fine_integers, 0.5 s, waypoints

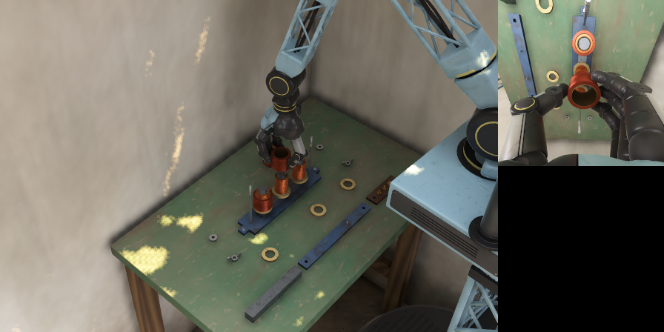R 569 156 990, 0 0 -100, 100 7 0, 51, tips 0 -33 175, 30 26 177, 0 41 179, -30 27 176. Camera -344 1143 2269, 52 -49 -70, -69 -72 -1
56892,15638,99045,-21449,-22948,-97,5106,0,-3330,17522,3034,2614,17676,0,4106,17886,-3034,2671,17644

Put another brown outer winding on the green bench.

67322,19540,91052,-21433,-22922,-10,3663,0,-1882,17144,3034,2425,17593,0,2230,17517,-3034,2280,17534
